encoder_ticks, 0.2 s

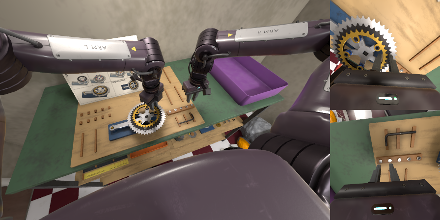R joints 130 55 -134 115 -72 15 -36, 434 -282 935, 0 0 -100, 0 100 0, 23. L joints 115 -6 -114 83 -67 28 35, 454 -82 939, -1 1 -100, 59 -81 -1, 19. Torso joints 688. Base. Camera 123 -26 1387, 53 -19 -83, -33 -94 0
3530,2676,523,3362,1226,2222,1640,23,3362,1984,748,2998,1291,2370,2450,19,688,0,0,2048

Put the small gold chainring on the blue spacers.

3530,2676,524,3362,1226,2222,1640,23,3367,1987,752,3000,1287,2374,2450,19,688,0,0,2048
